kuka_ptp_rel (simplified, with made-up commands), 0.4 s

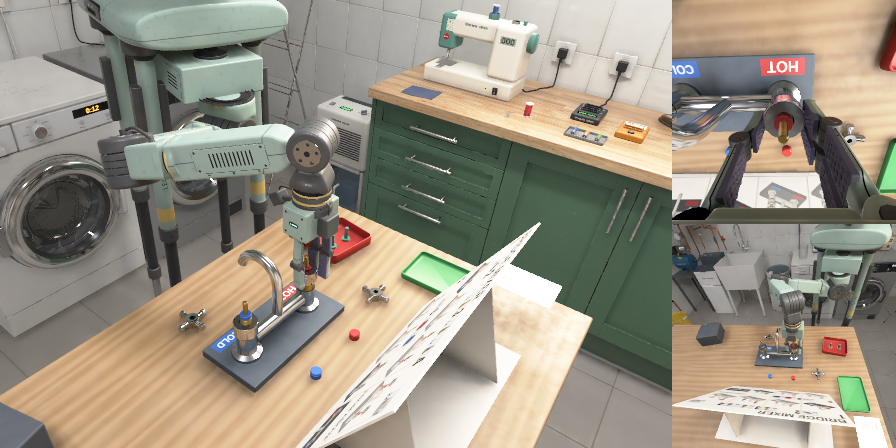R joints 60 104 -73 96 -74 105 -156, 715 -92 95, 1 -1 -100, -26 96 -1, 39. Torso joints 601. Base. Camera 1291 -498 681, -65 52 -56, 59 80 6

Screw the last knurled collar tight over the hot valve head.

PTP_REL {A1 -0.04, A2 0.21, A3 0.19, A4 -0.20, A5 0.18, A6 0.19, A7 -0.05}
GRIP(33.9)
